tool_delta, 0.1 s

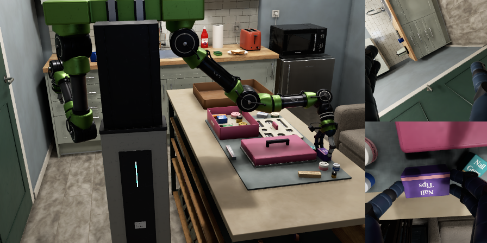R 626 780 1533, 0 100 0, -18 1 98, 61, tips 0 -39 145, 12 39 146, -12 39 146. L -617 580 1907, 0 45 89, -41 82 -41, 126, tips 0 75 145, 12 -74 147, -12 -74 147. Base. Camera 827, -1 38 93, 100 2 0

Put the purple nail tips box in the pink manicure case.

R506506468500500497486t500508499i500492499m500492499 L500500500 B500500500
